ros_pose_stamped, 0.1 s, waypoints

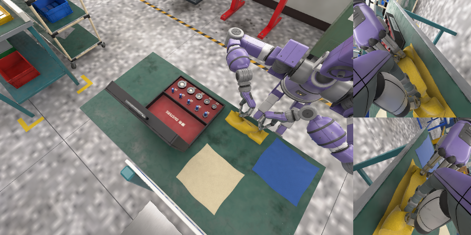R 413 -206 49, 52 0 -85, 0 100 0, 0, tips 16 44 122, 22 57 125, 4 54 124, -12 52 122. L 414 -74 49, 53 -1 -85, 1 100 0, 0, tips 16 -41 123, 20 -51 126, 3 -44 124, -12 -47 122. Base. Camera 1004 -182 919, -33 -30 -89, -66 76 -1
right_pose: {position: {x: 0.4127, y: -0.2059, z: 0.0487}, orientation: {x: 0.000, y: 0.963, z: -0.001, w: 0.270}}
right_gripper: {position: 0.0000}
right_thumb: {thumb_x: 0.0161, thumb_y: 0.0440, thumb_z: 0.1216}
right_index: {index_x: 0.0216, index_y: 0.0566, index_z: 0.1251}
right_middle: {middle_x: 0.0037, middle_y: 0.0544, middle_z: 0.1237}
right_ring: {ring_x: -0.0124, ring_y: 0.0522, ring_z: 0.1215}
left_pose: {position: {x: 0.4141, y: -0.0738, z: 0.0490}, orientation: {x: 0.002, y: 0.961, z: -0.002, w: 0.276}}
left_gripper: {position: 0.0000}
left_thumb: {thumb_x: 0.0158, thumb_y: -0.0407, thumb_z: 0.1230}
left_index: {index_x: 0.0204, index_y: -0.0511, index_z: 0.1258}
left_middle: {middle_x: 0.0031, middle_y: -0.0442, middle_z: 0.1240}
left_ring: {ring_x: -0.0124, ring_y: -0.0474, ring_z: 0.1220}
base: {forward: 0.0000, left: 0.0000, turn_left: 0.000}

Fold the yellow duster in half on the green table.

right_pose: {position: {x: 0.4084, y: -0.2067, z: 0.0286}, orientation: {x: 0.000, y: 0.958, z: 0.000, w: 0.287}}
right_thumb: {thumb_x: 0.0172, thumb_y: 0.0541, thumb_z: 0.1175}
right_index: {index_x: 0.0206, index_y: 0.0483, index_z: 0.1216}
right_middle: {middle_x: 0.0039, middle_y: 0.0520, middle_z: 0.1226}
right_ring: {ring_x: -0.0124, ring_y: 0.0522, ring_z: 0.1216}
left_pose: {position: {x: 0.4088, y: -0.0748, z: 0.0284}, orientation: {x: 0.002, y: 0.957, z: -0.002, w: 0.291}}
left_thumb: {thumb_x: 0.0184, thumb_y: -0.0624, thumb_z: 0.1131}
left_index: {index_x: 0.0194, index_y: -0.0338, index_z: 0.1188}
left_middle: {middle_x: 0.0044, middle_y: -0.0392, middle_z: 0.1211}
base: {forward: 0.0000, left: -0.0003, turn_left: 0.000}
